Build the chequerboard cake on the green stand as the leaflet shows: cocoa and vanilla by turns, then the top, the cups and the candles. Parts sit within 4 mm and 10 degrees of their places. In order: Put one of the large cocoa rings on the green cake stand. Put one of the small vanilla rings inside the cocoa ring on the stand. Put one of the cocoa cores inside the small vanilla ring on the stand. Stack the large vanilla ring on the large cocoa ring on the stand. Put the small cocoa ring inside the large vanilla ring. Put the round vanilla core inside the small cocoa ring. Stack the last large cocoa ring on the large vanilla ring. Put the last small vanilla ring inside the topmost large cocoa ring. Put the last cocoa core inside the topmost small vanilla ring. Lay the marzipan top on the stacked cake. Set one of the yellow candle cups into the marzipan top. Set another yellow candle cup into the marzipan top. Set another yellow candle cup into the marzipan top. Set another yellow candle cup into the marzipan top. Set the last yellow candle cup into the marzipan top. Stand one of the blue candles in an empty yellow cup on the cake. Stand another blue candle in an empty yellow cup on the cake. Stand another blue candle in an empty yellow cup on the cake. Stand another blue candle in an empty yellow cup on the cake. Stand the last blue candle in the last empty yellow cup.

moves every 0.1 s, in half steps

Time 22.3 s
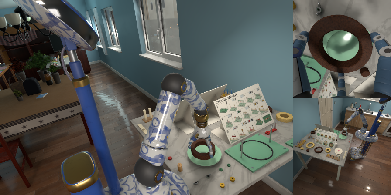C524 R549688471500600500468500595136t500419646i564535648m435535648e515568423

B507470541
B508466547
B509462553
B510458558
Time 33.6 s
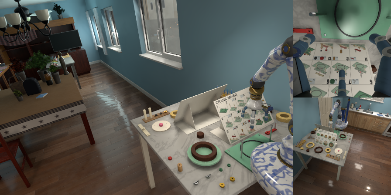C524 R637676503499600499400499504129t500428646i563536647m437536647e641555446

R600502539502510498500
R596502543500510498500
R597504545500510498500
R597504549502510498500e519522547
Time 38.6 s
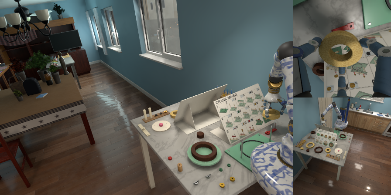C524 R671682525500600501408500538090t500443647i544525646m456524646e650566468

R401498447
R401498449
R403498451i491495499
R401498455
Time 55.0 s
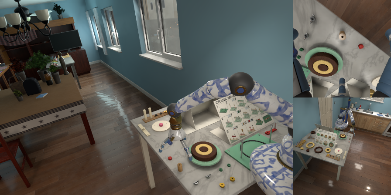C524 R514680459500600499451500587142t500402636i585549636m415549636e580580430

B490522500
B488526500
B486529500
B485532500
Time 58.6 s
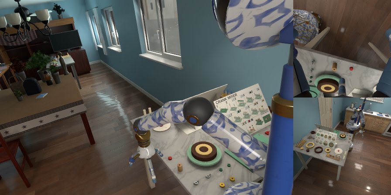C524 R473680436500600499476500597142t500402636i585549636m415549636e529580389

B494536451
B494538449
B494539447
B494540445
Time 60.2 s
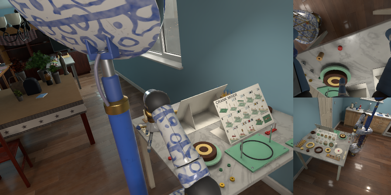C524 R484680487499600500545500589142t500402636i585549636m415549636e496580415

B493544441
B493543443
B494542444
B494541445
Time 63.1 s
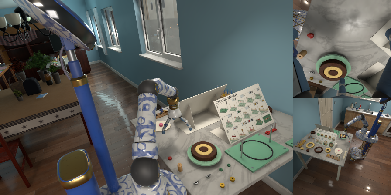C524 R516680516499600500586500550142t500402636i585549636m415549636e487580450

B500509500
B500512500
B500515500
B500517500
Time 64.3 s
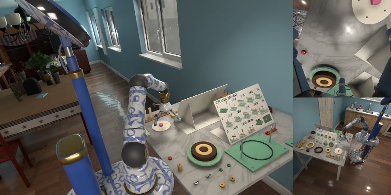C524 R504680542499600500587500550142t500402636i585549636m415549636e476580475

B501536499
B501538500
B500540500
B500542499
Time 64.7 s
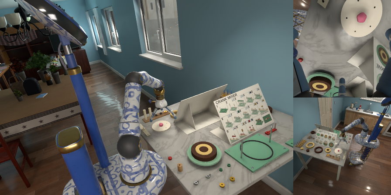C524 R497680558499600500587500550142t500402636i585549636m415549636e469580490

B500543499
B500544500
B501546500
B501547500
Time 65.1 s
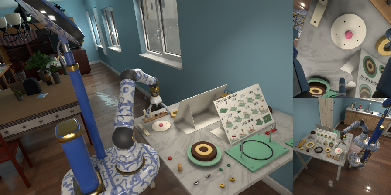C524 R489680575499600500587500550142t500402636i585549636m415549636e460580507

B500548499
B500548499
B501549500
B501550500
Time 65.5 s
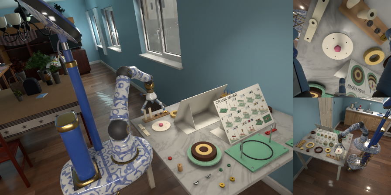C524 R480680595499600500587500550142t500402636i585549636m415549636e451580526

B500551499
B500552499
B500551500
B501551500
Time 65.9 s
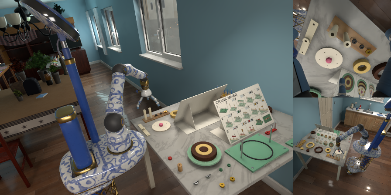C524 R470680615499600500587500550142t500402636i585549636m415549636e442580547

B501552499
B500552499
B500551500
B501552500
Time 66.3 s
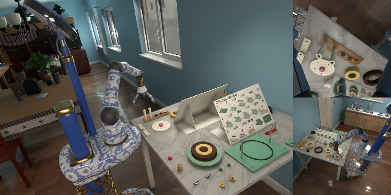C524 R461680635499600500587500549142t500402636i585549636m415549636e432580567

B501551499
B500550499
B500550500
B500549500
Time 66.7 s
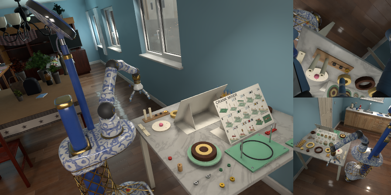C524 R451680655499600500587500549142t500402636i585549636m415549636e423580587

B501548499
B501547499
B500546500
B500545500
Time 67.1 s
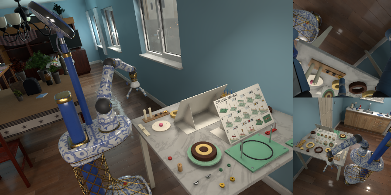C524 R443680673499600500587500549142t500402636i585549636m415549636e414580606

B501544499
B501542500
B500540500
B500538499
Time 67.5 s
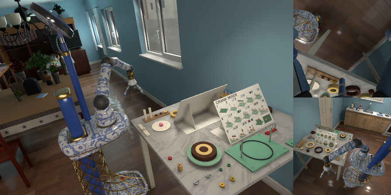C524 R436680690499600500587500549142t500402636i585549636m415549636e406580622

B500537499
B500536500
B500533500
B500531500
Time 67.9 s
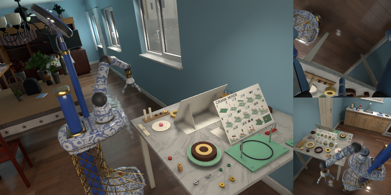C524 R429680704499600500587500549142t500402636i585549636m415549636e400580637

B501529500
B501527500
B500525500
B500522499
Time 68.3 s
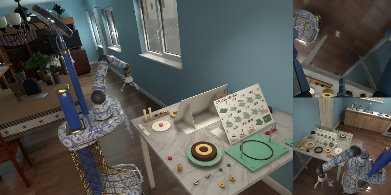C524 R424680714499600500587500549142t500402636i585549636m415549636e395580647

B500520499
B500518500
B500515500
B500513500
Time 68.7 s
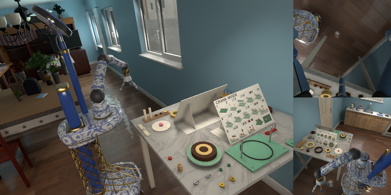C524 R421680721499600500587500549142t500402636i585549636m415549636e392580655

B500511500
B500508500
B500505500
hold
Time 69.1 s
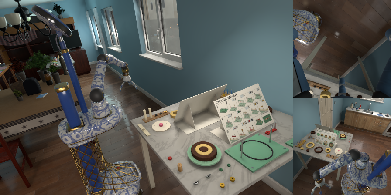C524 R420680723499600500587500549142t500402636i585549636m415549636e390580658

hold
hold
B500501498
B501504494
B503509488
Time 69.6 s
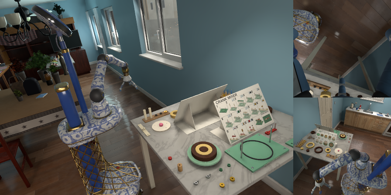C524 R421680723499600500588500548142t500402636i585549636m415549636e390580658

B505514481
B507519474
B509524467
B510528461
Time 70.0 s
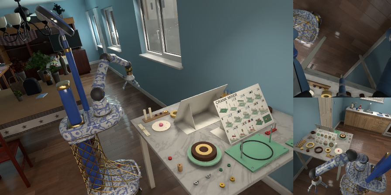C524 R431680727500600500591500541142t500402636i585549636m415549636e395580665

B512532456
B514536450
B515540445
B516544439
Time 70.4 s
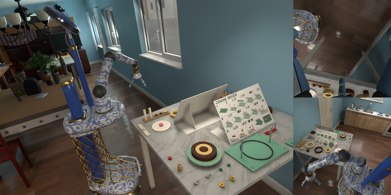C524 R450680732500600500596500527142t500402636i585549636m415549636e405580676

B518546435
B520550430
B521552428
B522554424
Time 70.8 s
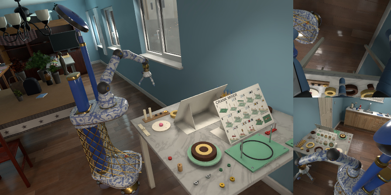C524 R477680735500600500600500507142t500402636i585549636m415549636e421580688

B523556421
B523558419
B524559418
B525560416
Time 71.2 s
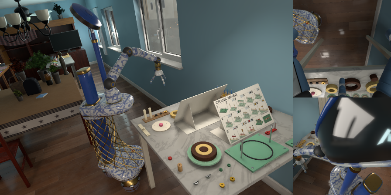C524 R508680730500600500598500482142t500402636i585549636m415549636e444580698

B525559416
B525560416
B524558418
B524559417
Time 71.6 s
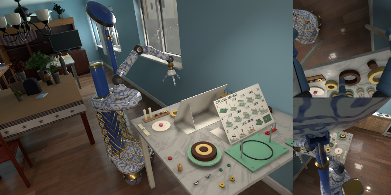C524 R539680717500600500591500458142t500402636i585549636m415549636e469580703

B523558419
B522555422
B521553426
B521552428
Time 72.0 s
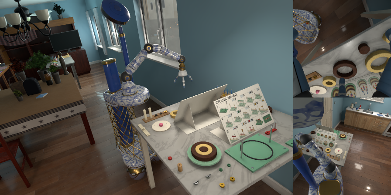C524 R564680698500600501578500438142t500402636i585549636m415549636e492580701

B520549432
B518546436
B516542440
B515539446
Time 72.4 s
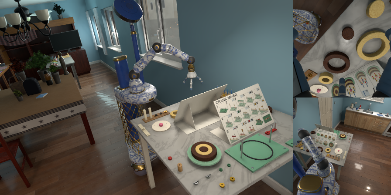C524 R581680678500600501564500423142t500402636i585549636m415549636e511580695

B513535452
B511531457
B510527463
B508523469
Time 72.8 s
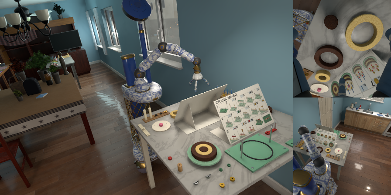C524 R590680663500600501554500416142t500402636i585549636m415549636e523580689

B506517476
B505513482
B503508489
hold
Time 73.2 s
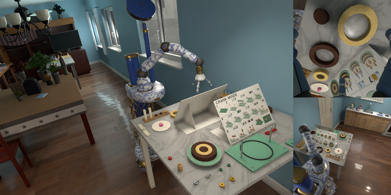C524 R594680656500600501549501413142t500402636i585549636m415549636e528580686

hold
hold
hold
R512512497500502500500
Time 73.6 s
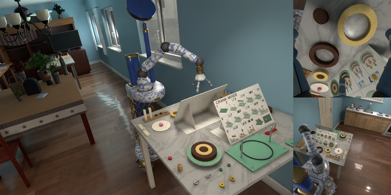C524 R593680656500600501549500413142t500402636i585549636m415549636e528580686

R526526495500506500500
R542542492500510500500
R551552489500512500500
R551556489500510500500
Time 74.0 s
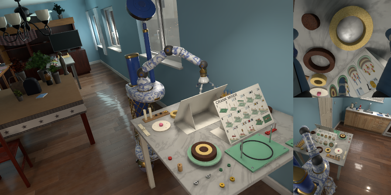C524 R602688655499600501543501410142t500402636i585549636m415549636e535590684

R544554490500510498500
R528546493498508498500
R512536497498506498500
R504520500500504498500
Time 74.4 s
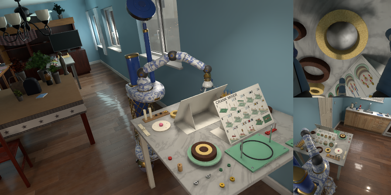C524 R608699653499600500537500407142t500402636i585549636m415549636e541601683

hold
hold
hold
hold
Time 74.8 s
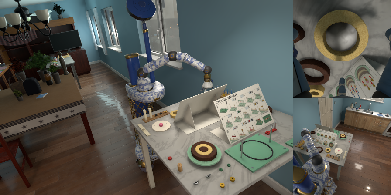C524 R608699653500600500537500407142t500402636i585549636m415549636e541602682

R502502504
R505506510
R507518510
R506530508
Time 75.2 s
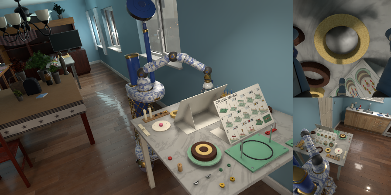C524 R609702655500600500537500407142t500402636i585549636m415549636e542603683

R502542504
R500548500
R500534498
R500516500
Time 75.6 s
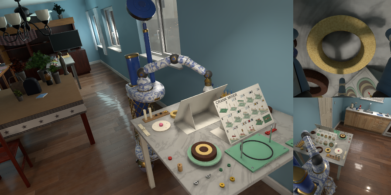C524 R610711655500600500537500407142t500402636i585549636m415549636e544609682

hold
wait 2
Rt500506504i495497504m505497504
Rt500511508i491494508m510494508
Rt500511508i490494508m511494508
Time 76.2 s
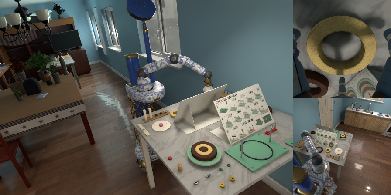C524 R610711655500600500537500407142t500407639i581547639m419547639e544609682

Rt500511506i490494507m510494507
Rt500510504i488493504m510494504
Rt500508503i490494503m509494503
Rt500501500i496498501m507496501
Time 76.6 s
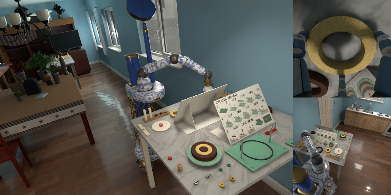C524 R610711655500600500537500407142t500418646i570540646m430540646e544609682

Rt500496498i495497503m505497503
Rt500500499i490494504m509495504
Rt500505502i486492505m512493505
R496490500500498500500t500505502i486493504m514493504
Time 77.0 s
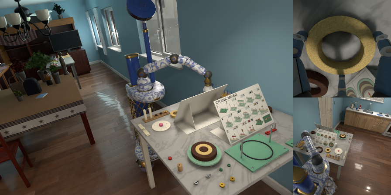C524 R610711655500600500537500407142t500416644i569538647m431538647e544609682

R492474498500496500500t500505502
R480454493500492500500
R457438486500488500500
R439430479500484500500
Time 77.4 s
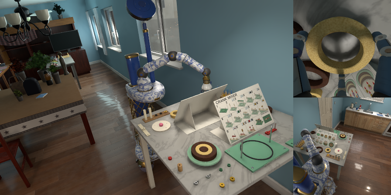C524 R605702653500600500542500409142t500416645i567537647m433537647e540599682

R427428476500482500500m511495503
R421426474500480502500
R419426474500480502500
R419426474500480502500
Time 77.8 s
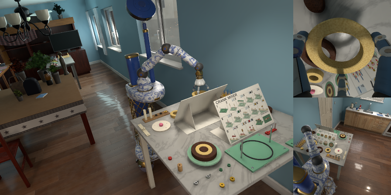C524 R588686648501600500555499416141t500417645i566537648m434537648e527581681

R419428474500480502500
R421428474500480502500t500505502i491495503
R425432476500482502500
R437444479500486504500
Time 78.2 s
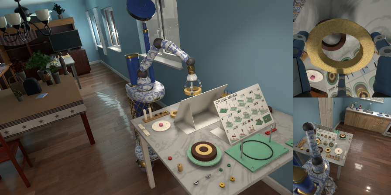C524 R571671642501600500567499426140t500417645i566536648m434536648e512567681

R453458484500488504500m509496503
R471474490500492502500
R488488495
Ri492496502m508496502
